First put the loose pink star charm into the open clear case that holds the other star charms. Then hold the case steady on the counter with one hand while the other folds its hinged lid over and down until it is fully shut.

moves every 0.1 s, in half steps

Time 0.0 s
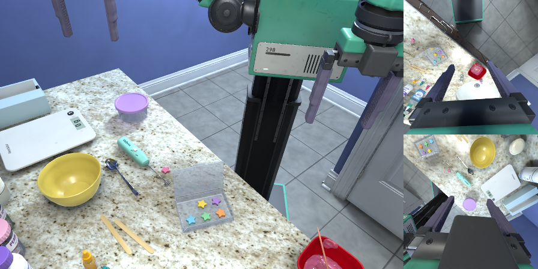C542 R452557379500600500401500512080e478517447 L561572339500600500599500488080e627529370

R503498502 L503498502
R502500504
R496510509501506498500
R489526519501514496500e485520511
R482546529501522491500e472538519
R479566532504528488500e465550522
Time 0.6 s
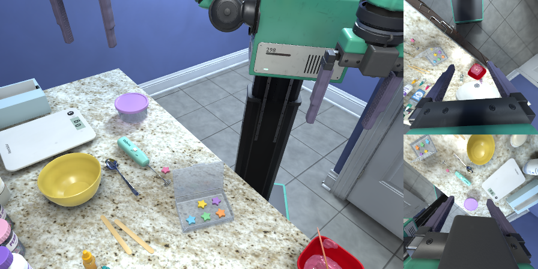C542 R449563383504600501402504521080e474521449 L561572338500600500599500488080e627529370

R487586528508532486500e460562518
R504602518510530485500e457576511
R525610503512526487500e457586501
R548612485514520488500e460590486
R568604467513514492500e464588467
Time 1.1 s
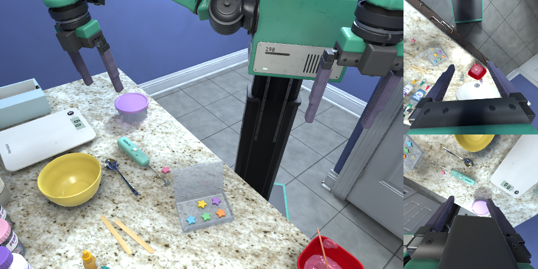C542 R452591385519598507413513547080e463542451 L561572339500600500599500488080e627529370

R585590453512506497500e471584452
R597570444509500504500e477572439
R600552443505496511500e488554430 L503500502
R596534448502492514500e494542429
R587520454498490516500e500526431 Le497498500
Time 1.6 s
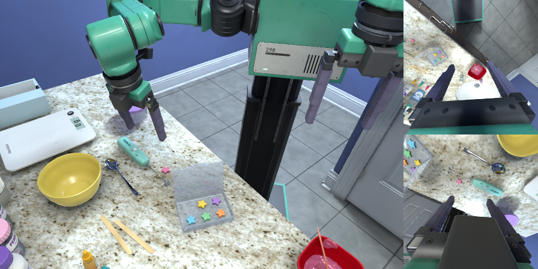C542 R477610370513598515412505547080e458560434 L561572338500600500599500488080e627529370

R573510464496492517500e503514441
R557502472494494515500e505506452
R542500483495496511500e504502466
R523498492e502498480
R508498499497498500500
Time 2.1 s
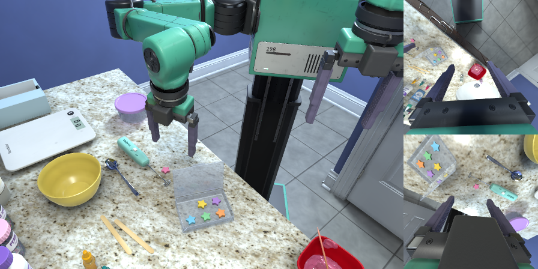C542 R491612363501599512409495542080e460562423 L561572339500600500599500488080e627529370

hold
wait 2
R503498502
hold
R503498502
R505496503
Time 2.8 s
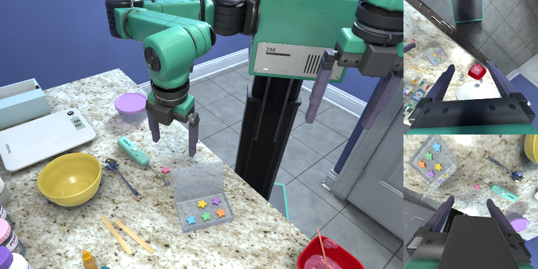C542 R491611363501599511409496542080e460562423 L561572339500600500599500488080e627529370

hold
hold
hold
R498510503497500500460
R494520505497498500460
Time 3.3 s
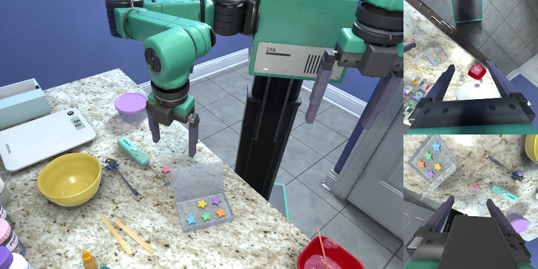C542 R491613363501599510409496542079e460562424 L561572339500600500599500488080e627529370

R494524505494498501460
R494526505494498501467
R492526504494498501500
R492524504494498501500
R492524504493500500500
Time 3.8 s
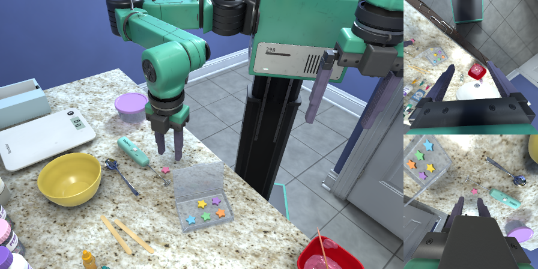C542 R488620364500600506408498540032e459562429 L561572339500600500599500488080e627529370

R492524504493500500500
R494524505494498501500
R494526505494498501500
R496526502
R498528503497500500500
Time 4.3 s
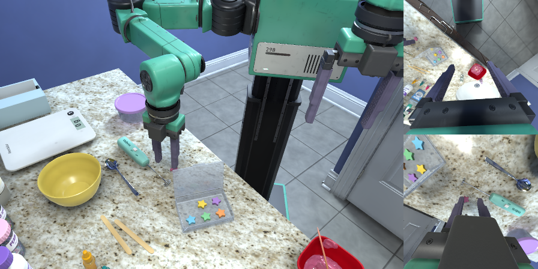C542 R486628365500600501408500539032e459562433 L561572339500600500599500488080e627529370

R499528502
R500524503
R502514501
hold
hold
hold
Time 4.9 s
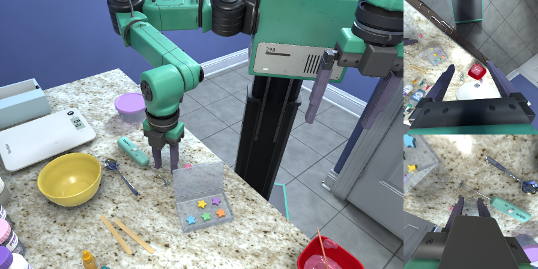C542 R486633365500600501408500539032e459563433 L561572339500600500599500488080e627529370

R505480503501498498506
R512464504504496498500
R539466508508496499500
R563476511510494497500
R563502511508494496500
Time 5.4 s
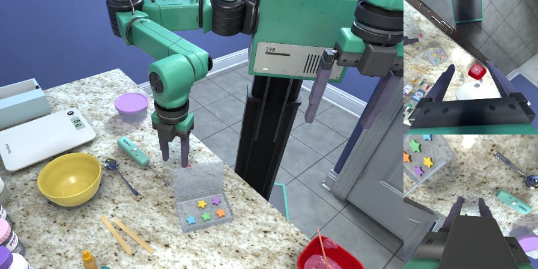C542 R493626366502600506407500536038e459563429 L561572339500600500599500488080e627529370

R546526508507498497500
R524534507
R508528506
R501514506
R500502503
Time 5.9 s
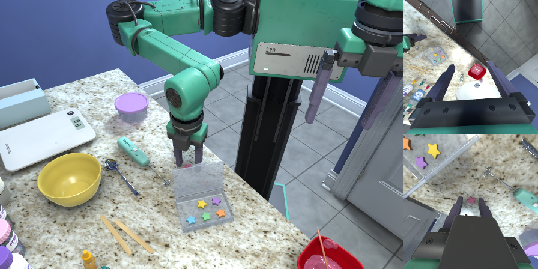C542 R499633367503600509406500535038e459566426 L561572339500600500599500488080e627529370

hold
hold
hold
hold
hold
R500498500
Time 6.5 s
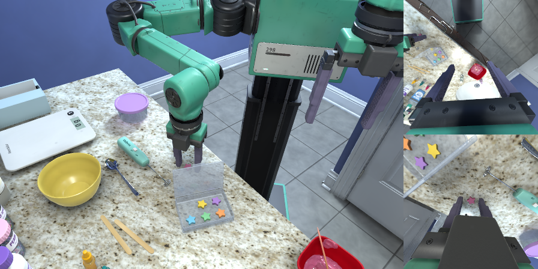C542 R499633367503600509406500535038e459566426 L561572339500600500599500488080e627529370

hold
hold
hold
R502502504
R502504504500498500479
hold
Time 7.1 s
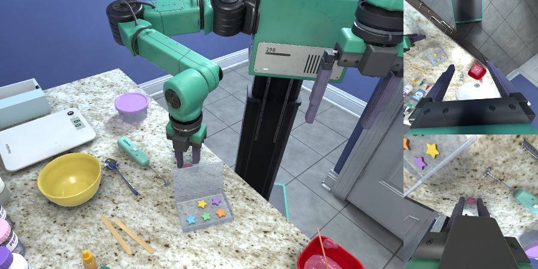C542 R499634367503600509406500534020e459566426 L561572339500600500599500488080e627529370

R503500502
R503500502500500500496
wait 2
R502498501 L502500501500502500500
R502492501 L499504502497512500500
R502482501497502500500 L497512500493524503500
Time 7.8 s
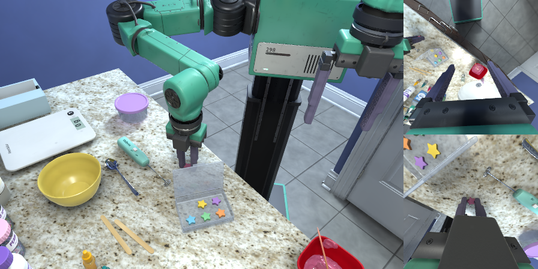C542 R499633367503600509406500534020e459566426 L561573338500600499598500482080e627529370

R502472501 L493520500489542505500
R503464502499502502500 L491530499485560504500
R504456498 L487540498480576503500
R503450492499502502500 L483548496478588504500
R503446485499504502500 L482552494475594504500e530532492
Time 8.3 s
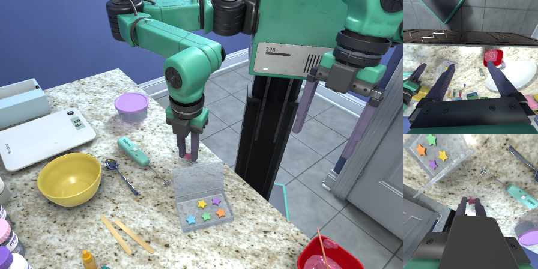C542 R499622366502600507407500537020e459564426 L556584337491598485565494424080e632536367

R504446478499504502500 L483552493473594503500e532530496
R503446475499504502500 L485552494469594502500
R504448474497504500500 L485552497466592503500
R506454467497504500500e507492466 L484550498464590502500
R506460460e511490457 L481550499460588501500
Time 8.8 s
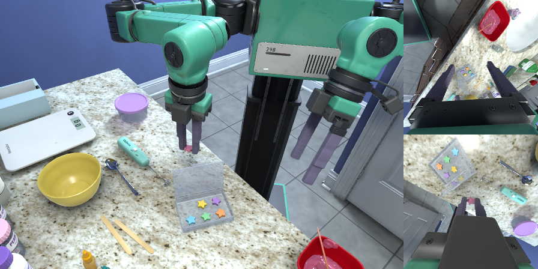C542 R500608357502600505408500540020e461562419 L551599335470591472485466407080e642547367

R507470453499504502500 L480548500456586500500
R508480447497504500500 L479546502453582501500
R506488443496504502500 L476544503448580500500
R506496443496504502500 L475542504444578499500e523534509
R507504446496504502500 L473540507441574497500
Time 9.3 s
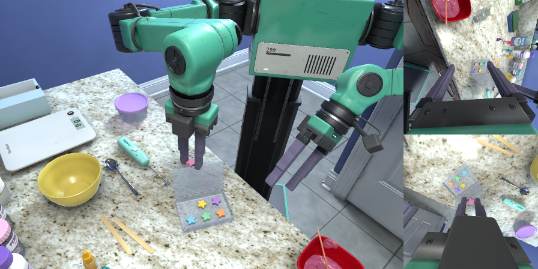C542 R502605342501600504410500544020e466562405 L544612336445576464431435468080e650557369

R506512450496504502500 L471538509438570497500
R504528461496504502500 L470534511435568498500
R501542474496504502500 L472534512431564497500
R501548488494504501500 L472534512429562496500
R501546498 L473532513428560498500
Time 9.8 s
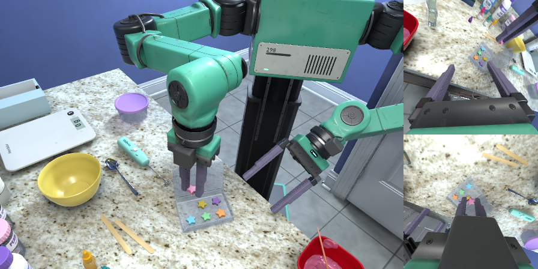C542 R502615334500600501412500547020e470565400 L536622338425555464435447554080e652570371

R500540503497502500500 L473530513428556500500
R500532503 L478532514428552500500
R502522501500502500500 L483530513436544501500
R502514501500502500500 L487524511446536503500
R500506503 L493516507460524504500
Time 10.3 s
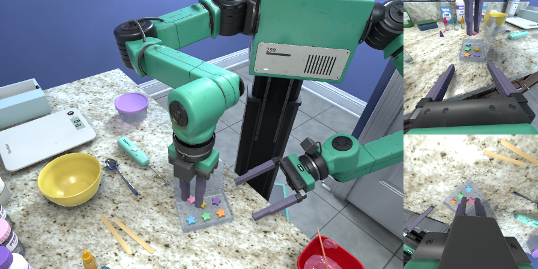C542 R502622334500600500412500548020e470568401 L531630341411535472468493594080e651591379

L497512505476514503500
L497504505489508502500
hold
L502498501
hold
R502500504
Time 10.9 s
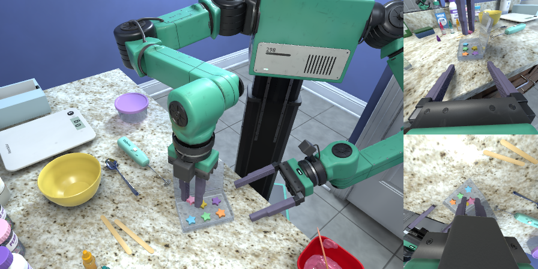C542 R502622334500600500412500548020e470568401 L530632342409532474472500596080e651598384

R500512510500494500500
R497526515500488500500
R498534513500490500500
R500534507500494500500
R500530503
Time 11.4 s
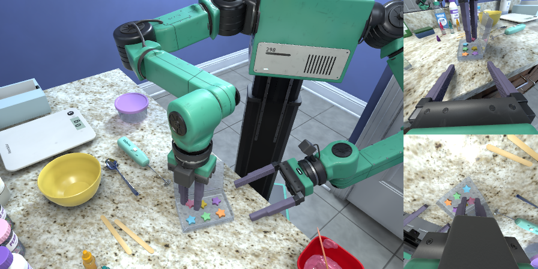C542 R501629336500600500409500542020e469571403 L530631342409532474472500596080e651598384

R500524503500500500510 L502498501
R502514504500500500505e500498500
hold
hold
hold
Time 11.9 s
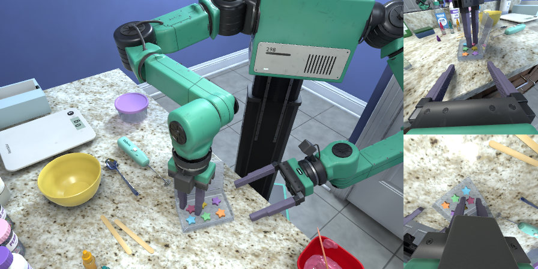C542 R502633336500600501409500542025e469571403 L530631342409532474472500596080e651598384

hold
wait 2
R502478501
R502458501500502500493
R502444501500512500500
R502434501500522500485
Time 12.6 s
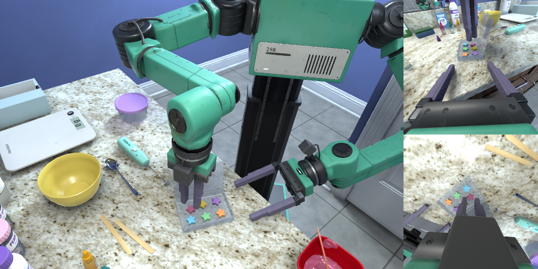C542 R501625336500600500411500545018e468569403 L530631342409532474472500596080e651598384

R503422500500530500500
R503416500500536500491 L499498502
R504420508500538500500 L487498498
R505432521500536500500 L473500493
R506456543500536500500 L467500494
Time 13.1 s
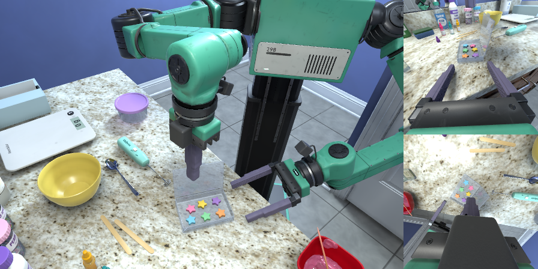C542 R502604338500600500430500572000e468563402 L527632341409532474472499596080e648598382

R507478566502538501500 L470500493
R508498575502538501500 L474500496
R510514569501536498500 L480500498498500499494
R509538543501534498500e486502534 L490500497
R507556515500532500500e494504515
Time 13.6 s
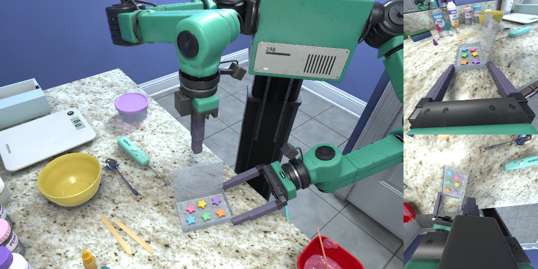C542 R504606354500600499459500591000e462562413 L520632339409533474473500596078e642599379

R506552499500524500500e500512503
R504536498501516498500 L503498500500498500497
R502518501501508498500
hold
L502498504
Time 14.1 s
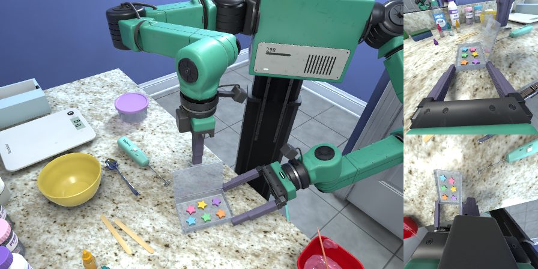C542 R504615353500600500472500596000e462564414 L520632339409533473472500596076e642598379

R503498502
hold
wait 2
L503498502
hold
hold
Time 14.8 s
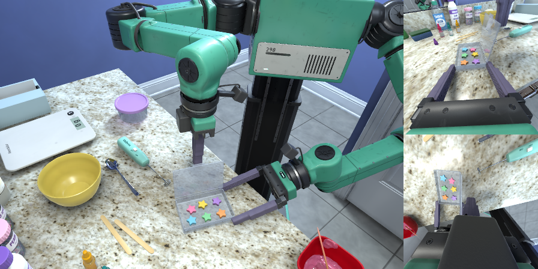C542 R504615353500600500472500596000e462564414 L521632339409533473472500596076e642598379

hold
R508496486
R512496467
R516496450
R519500442499498502500
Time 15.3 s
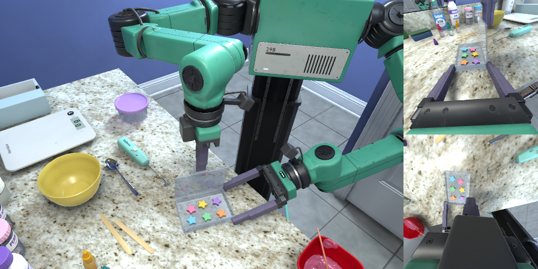C542 R507614345500600501472500596000e465565408 L520632339409533473472500596076e642598379

R519510442
R518522447
R517536456
R514546463
R509542474
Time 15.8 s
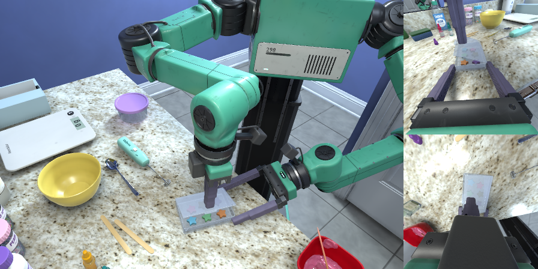C542 R511623331500600501471499596000e473569396 L521632339409533473472500596076e642598379

R505534486
R502526497
R502520501e501500498
R502518501
R502516501
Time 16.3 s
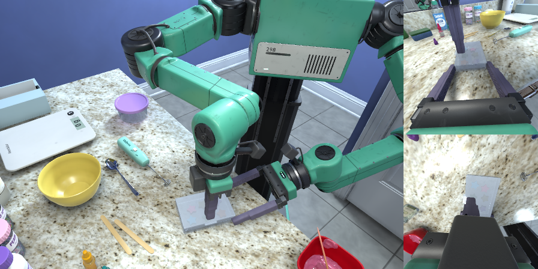C542 R511629330500600500471500596000e474570395 L521632339409533473472500596076e642598379

R502516501
hold
hold
R502502501 L502498501499502502510
R500488500
R496464502 L502498501500500500500
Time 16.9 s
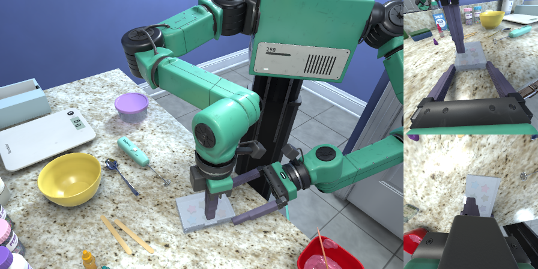C542 R511628330500600500471500596000e474570395 L521632339409532474472500596079e642599380

R491442506500500500518
R479432512
R466432517500500500539
R454438519
R450446518500500500523 L503498502
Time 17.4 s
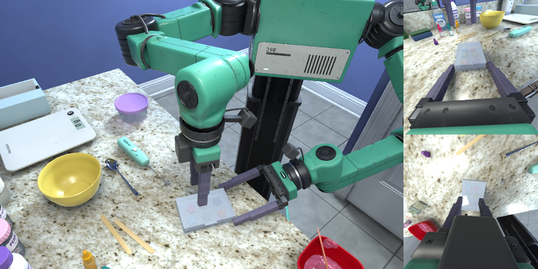C542 R504611333500600500471500596039e471565399 L521632339409532474472500596080e642599379

R451454517 L514498505
R458462517502500501506 L527498510
R473472513 L541492512
R484480508 L548484512
R492488504 L549472511
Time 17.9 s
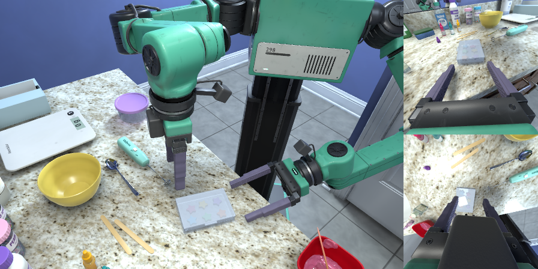C542 R494602336500600500471500596060e467562403 L529630341409532473472500596080e650597383

L546460508
L534464507
L522476504
L510488503
L503494502
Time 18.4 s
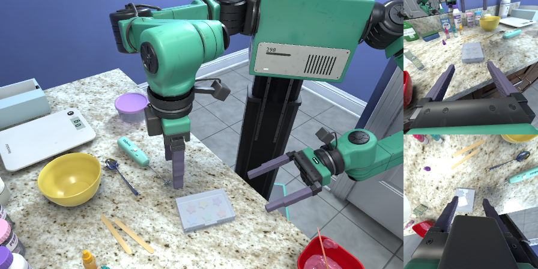C542 R493602336500600500471500596060e467562403 L537623342409532473472500596080e658590384

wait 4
R500498503
L500498503
hold
R500498503
hold
hold
L500500503
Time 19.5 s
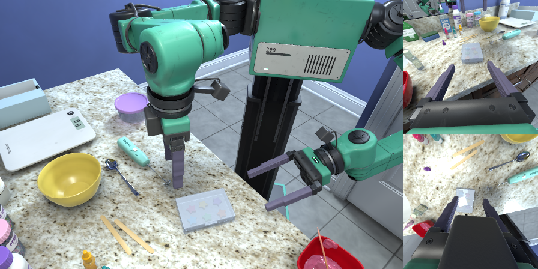C542 R493602336500600500471500596060e467562403 L537623343409532474472500596080e658590384

hold
hold
hold
hold
hold
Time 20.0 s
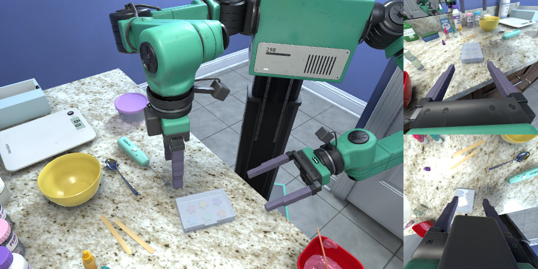C542 R493602336500600500471500596060e467562403 L537623343409532474472500596080e658591384

hold
hold
hold
hold
hold
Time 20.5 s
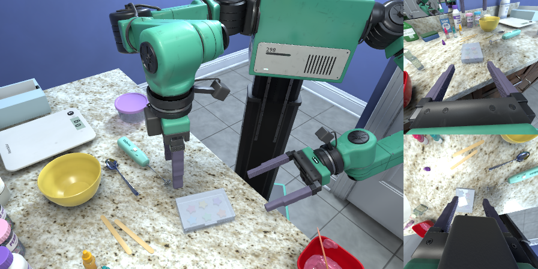C542 R493602336500600500471500596060e467562403 L537623343409532474472500596080e658591384

done
